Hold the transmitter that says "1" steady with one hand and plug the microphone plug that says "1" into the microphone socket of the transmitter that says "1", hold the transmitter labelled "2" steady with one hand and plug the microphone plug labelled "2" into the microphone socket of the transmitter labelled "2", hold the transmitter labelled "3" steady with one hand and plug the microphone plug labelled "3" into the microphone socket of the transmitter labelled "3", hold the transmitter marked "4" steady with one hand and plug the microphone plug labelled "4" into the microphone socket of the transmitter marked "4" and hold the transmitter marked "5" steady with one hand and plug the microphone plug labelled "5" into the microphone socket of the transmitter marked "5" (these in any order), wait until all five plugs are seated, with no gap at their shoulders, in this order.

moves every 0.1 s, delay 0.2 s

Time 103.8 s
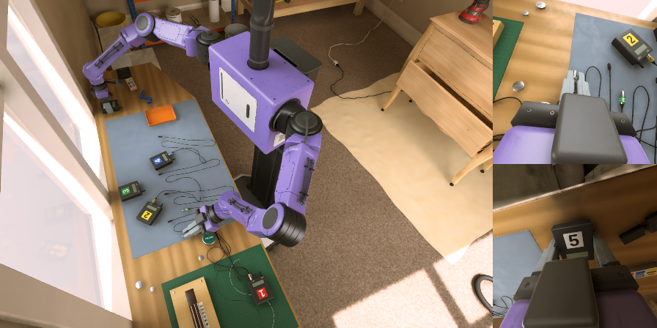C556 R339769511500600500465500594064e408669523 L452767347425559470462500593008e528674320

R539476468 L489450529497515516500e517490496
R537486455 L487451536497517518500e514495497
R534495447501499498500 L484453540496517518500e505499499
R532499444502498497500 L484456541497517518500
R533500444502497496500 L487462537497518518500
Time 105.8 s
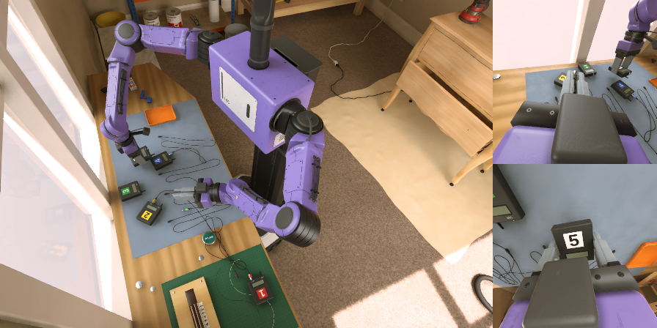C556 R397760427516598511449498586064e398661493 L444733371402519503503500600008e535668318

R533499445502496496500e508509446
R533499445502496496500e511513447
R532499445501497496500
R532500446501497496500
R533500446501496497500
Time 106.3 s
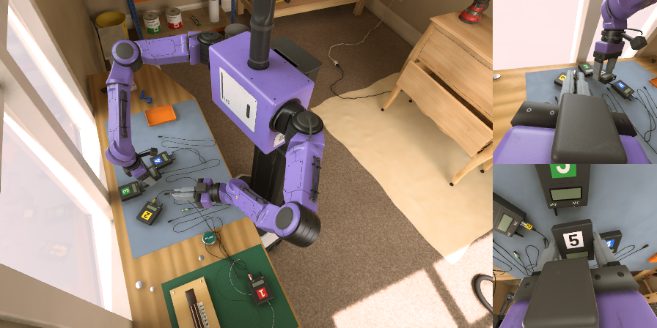C556 R411760402521596516444498583064e400663468 L444733371402519503503500600008e535668318

R532499447502496497500e528517451
R528499454502496497500e528519458
R521499464501496496500e525517466
R512500479
R505499491500499499500
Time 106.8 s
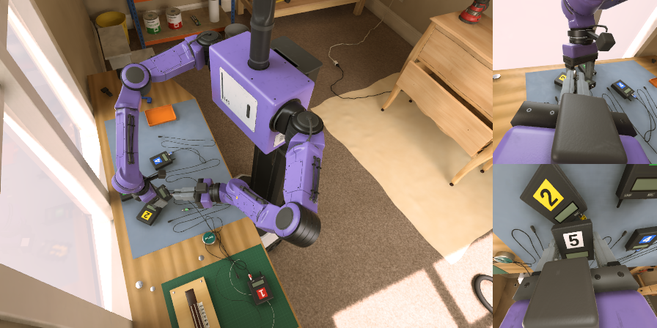C556 R425760380526594521440499580064e411670446 L444733371402519503503500600008e535668318

hold
hold
hold
hold
hold
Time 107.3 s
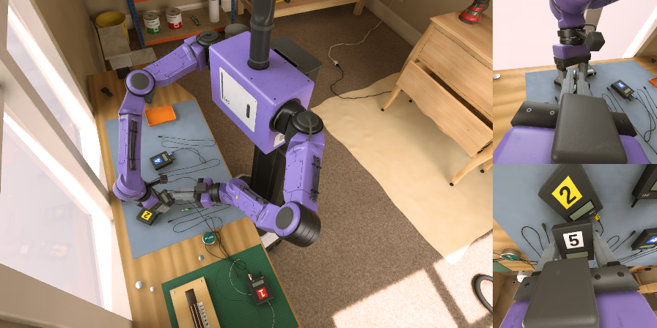C556 R427759376527594521438500579064e415672440 L444733371402519503503500600008e535668318

hold
hold
R499500501
hold
hold
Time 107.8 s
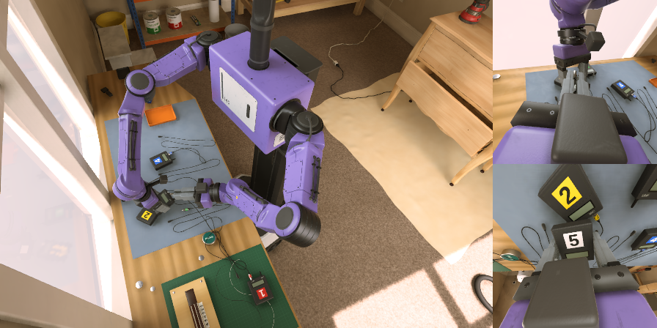C556 R427759376527594521438500579064e415672440 L444733371402519503503500600008e535668318

hold
R500497500502503500500 L501501500494499496500
R501495499504507501500 L502502499488498493500
R501492499507511502500 L502504498481497488500
R502491499508514502500 L502505497476497486500
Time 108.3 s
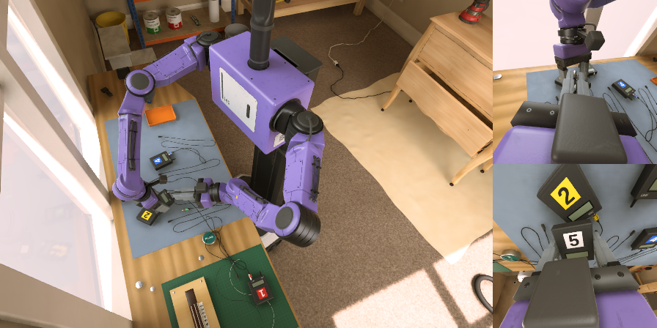C556 R427760376527594521439500579064e415672440 L444733371402520503503501600008e535668318

R503490499509515502500 L502505498473499485500e476481506
R504491499509515501500 L503504499471500485500
R504492499510515500500 L503504501471501486500
R504493499509515499500 L503503502470502486500
R505494500509515499500 L503503503470504487500
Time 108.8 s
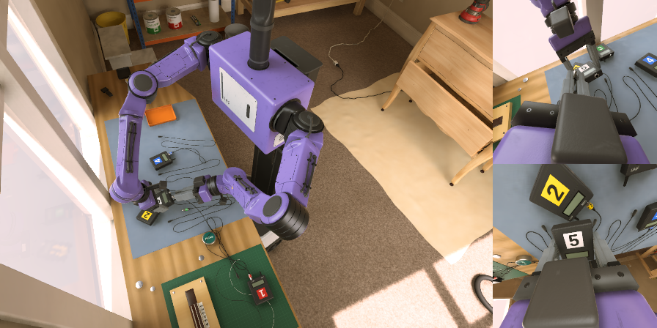C556 R428756375530591527458487590064e418670437 L445735370409539489505540592009e527660320

R505495500509514499500 L503503504470505488500e462483521
R505495501509514498500 L503503505471506489500
R506496500509514498500 L504503506471507489500
R506496500508514497500 L504503506471509490500
R507497500508514497500 L504503507471511490500e467487530
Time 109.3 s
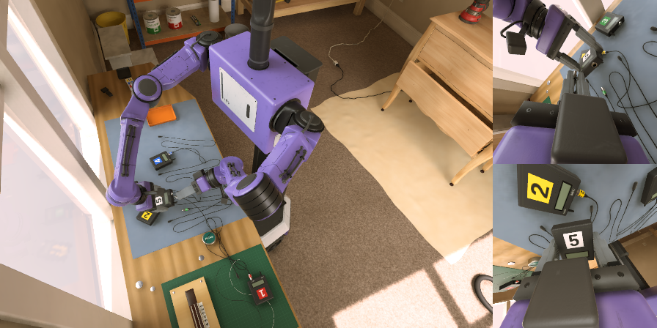C556 R430753375539586532479474594064e422672434 L447737372415547475521573564009e510652328

R507498500507514496500 L504504508472512491500e469489531
R508499500507514496500 L505504508472513491500e467486539
R508499500507513496500 L507505508472514492500e463481551
R508499500507513496500 L507505508473515493500e463480561
R507500500506511496500 L507505507477514494500e471485554
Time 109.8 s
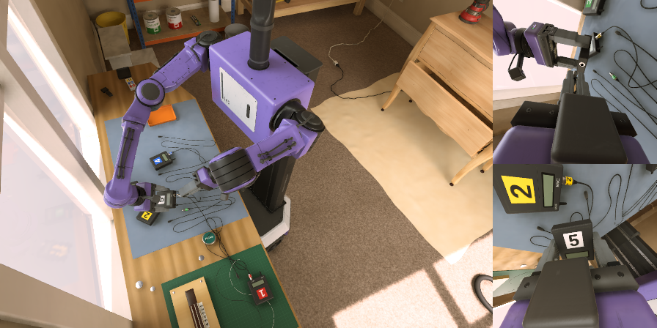C556 R433752375550580532498464593064e423675432 L449739375417546470541588522009e495645342

R506500500504509496500 L506503505482511495500
L504502503489507497500
R502500499501503499500 L503501501
hold
hold
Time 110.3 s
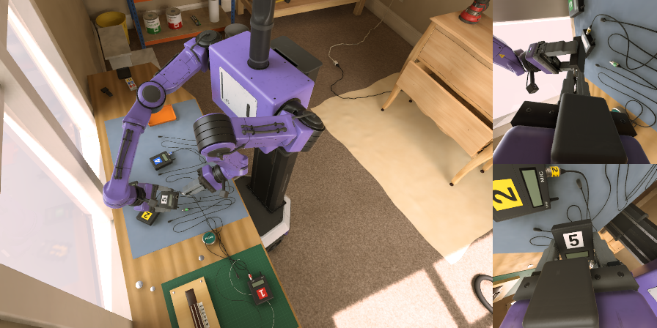C556 R436752375559575530508457590064e424677432 L451740377415544471549587488009e484639362

hold
hold
L500500500
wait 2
L499501496499500499500
L497501492
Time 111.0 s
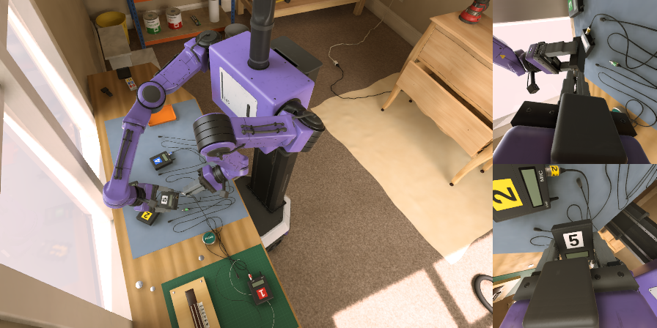C556 R436752375559575530509457590064e424677433 L451740377415544471548587488009e484640362

L495502489
L495502490
L495502494
L496502498
R500499501 L496502500
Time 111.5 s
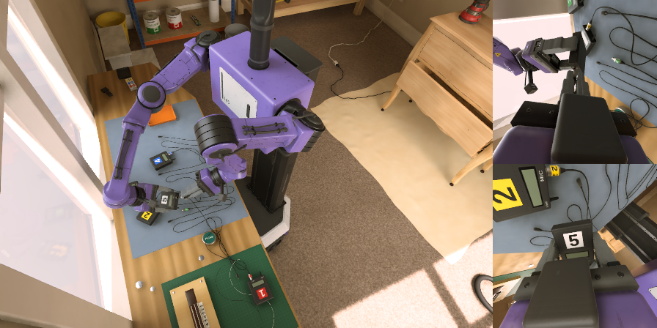C556 R436752375559575530509457590064e424677433 L450741374415544471549586487009e484639361

L497502501
L497501501
L498501502
L497502502
L497503503
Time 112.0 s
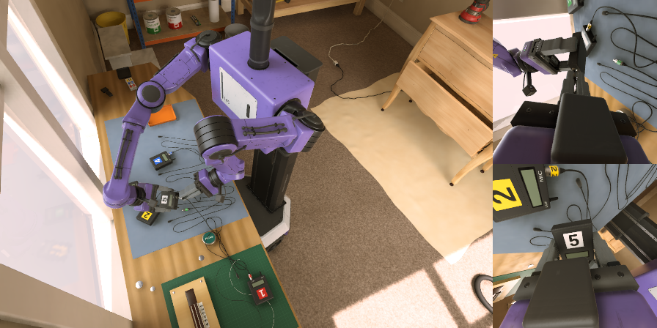C556 R436752375559575530509457590064e424677433 L448742374415544471549586487009e484640361

L496503503
L496503502
L496502502500500500500
hold
hold
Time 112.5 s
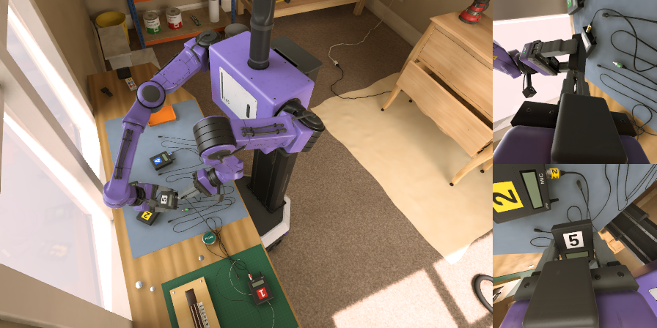C556 R435753375558576530509457590064e424677433 L447743374415544470549586487009e484641361

hold
L496502502
L494504503
L492505503e500506496
L492505504
L493504503
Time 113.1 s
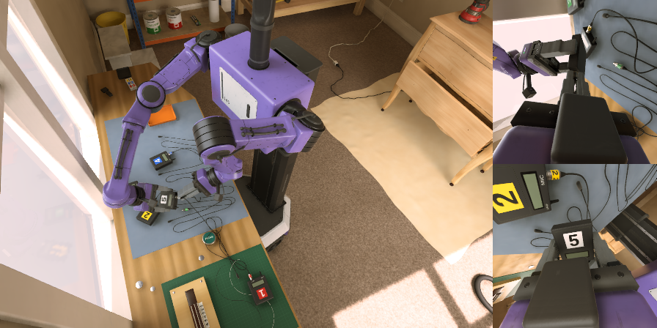C556 R435753375558576530509457590064e424677433 L446743375415544470549586487009e483641362

L496503502
L499500500
L503498498
L504497498
L504498498
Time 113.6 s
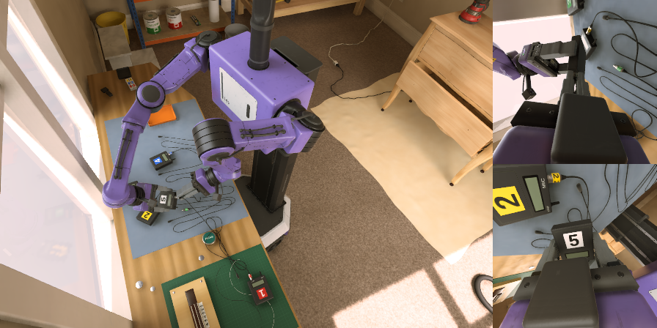C556 R434753376558576530509457590064e423677433 L445744375415543469549586487009e483642361

hold
L501500499500500500515
L500500500500500500514
hold
L505497503
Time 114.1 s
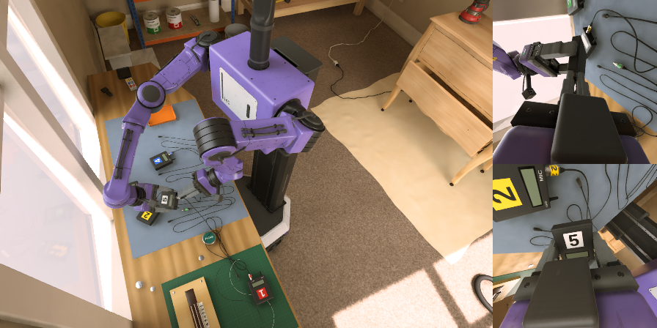C556 R436752375559575530509457590064e424677433 L446743374415544471549586487020e484641361

L512494505
L519490507
L522488508
L517491506
hold
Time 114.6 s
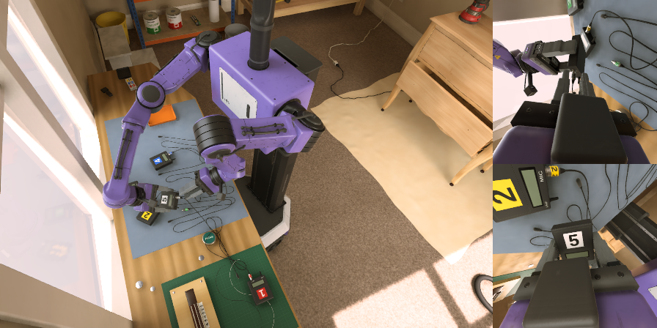C556 R436752375559575530509457590064e424677433 L450741376415544471549586487023e484640362

hold
hold
L501499500e501500497
L504498501501499499500e503500495
L506498500506492498500e507500485
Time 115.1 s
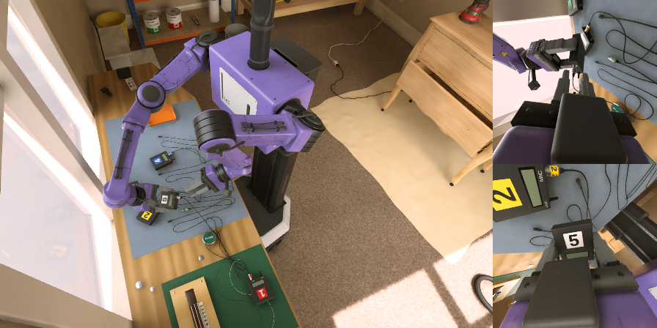C556 R436752375559575530509457590064e424677433 L454739377415544471549586487023e484638364

R499500501500498500500 L507500499513485498517e511501476
R492500509496491502500 L504504495518478497500e513501474
R484501519491483505500e479485517 L501508493521476497500e515503471
R477502532488478507500e466476531 L498510490521475496500
R478503541487477508500 L497511491521475496500
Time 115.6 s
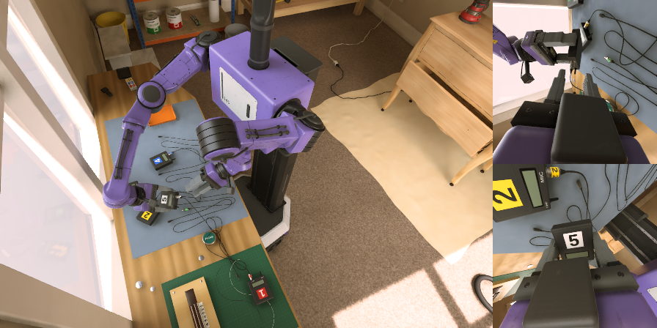C556 R435752376558576531506458591064e423677433 L456739377421550464552585505040e487639357

R490506545488482510500 L495512490521475496500
R507508545488489513500 L494513489521476496500
R520510543488500516500e476465542 L494514488522476496500
R525512540488508519500e483466537 L495514488521476496500
R522520532488514520500e492474522 L494514489521475497500
